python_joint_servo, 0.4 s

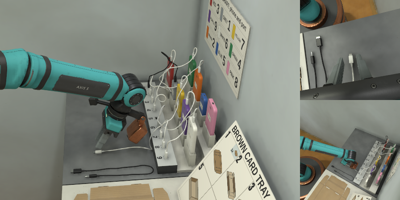R joints 8 5 113 12 86 23, 578 -23 50, -37 26 -89, 57 82 0, 30. Base. Camera -72 -940 976, 57 60 -56, 74 -67 3
arm.servo_j([0.133, 0.087, 1.970, 0.209, 1.505, 0.409])
arm.gripper.move(0.030)
base.move(0.000, 0.000, 0.000)

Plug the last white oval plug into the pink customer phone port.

arm.servo_j([0.140, 0.091, 1.973, 0.217, 1.497, 0.426])
arm.gripper.move(0.025)
